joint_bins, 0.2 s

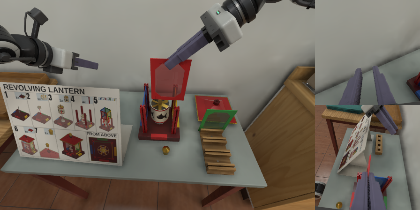R joints 110 42 -97 91 -44 61 -44, 499 -35 352, 4 73 -69, 100 -6 0, 2. L joints 101 66 -98 109 -111 44 33, 616 254 277, 74 -28 -62, -35 -94 0, 24. Torso joints 302. Base. Head 0 47. Camera 150 0 551, 69 0 -73, 0 -100 0

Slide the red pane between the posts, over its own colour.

132 125 123 140 126 116 137 0 128 128 128 128 128 128 128 47 128 128 128 128 128 128
